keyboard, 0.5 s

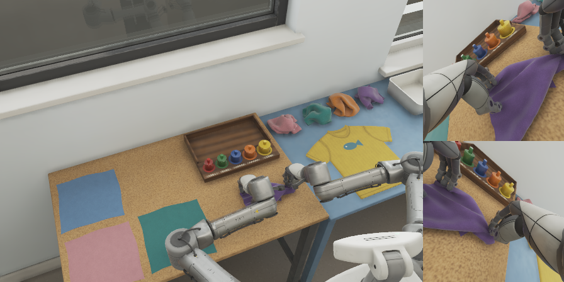R 309 1309 966, 0 100 0, -38 0 93, 0, tips 20 59 129, 25 69 135, 6 59 134, -11 61 131. L 139 1314 925, 0 100 2, 29 2 -96, 46, tips 14 -20 134, 25 -82 135, 6 -82 135, -11 -82 132. Base. Camera 1338, -1 73 68, 100 2 0

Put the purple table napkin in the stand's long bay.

L> a1 f1 s1
